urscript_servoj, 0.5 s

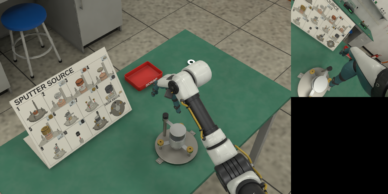R joints 45 29 78 29 -87 -6, 602 -435 223, 0 0 -100, 100 1 0, 96, tips 15 -12 123, 24 105 125, 6 106 125, -10 40 67, -22 39 60. Torso joints 392. Base. Camera 38 185 1166, 49 -45 -74, -68 -73 -1
servoj([0.7890, 0.5062, 1.3684, 0.5068, -1.5217, -0.1095])
rq_move(0)
set_thumb([0.015, -0.012, 0.123])
set_index([0.024, 0.105, 0.125])
set_middle([0.006, 0.106, 0.125])
set_ring([-0.010, 0.040, 0.067])
set_little([-0.022, 0.039, 0.060])
set_torso([0.392])
set_base([0.000, 0.000, 0.0000])

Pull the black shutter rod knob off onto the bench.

servoj([0.7286, 0.4983, 1.3360, 0.5069, -1.4338, -0.1244])
rq_move(115)
set_thumb([0.015, 0.014, 0.124])
set_index([0.024, 0.077, 0.125])
set_middle([0.006, 0.081, 0.125])
set_little([-0.021, 0.039, 0.060])
set_base([0.000, 0.000, -0.0001])
